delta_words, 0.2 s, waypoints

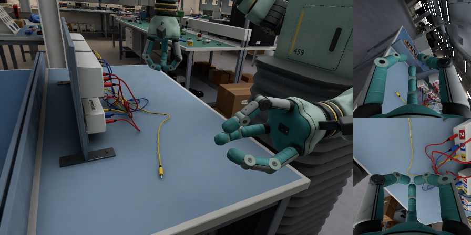R -29 181 659, 0 100 -2, -85 1 53, 10, tips 0 -13 133, 10 6 133, -11 7 133. L 91 169 272, -95 10 -31, -10 -99 -3, 26, tips 0 21 147, 18 -10 146, -18 -11 146. Base. Camera 384, 4 46 89, 100 -8 0

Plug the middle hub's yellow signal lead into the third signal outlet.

R right 33 down 18 near 59 tipnear 1 ccw 11 close 5t500501499i498499499m502499499 L right 0 open 1t500500500i501500500m500500500 B500500500
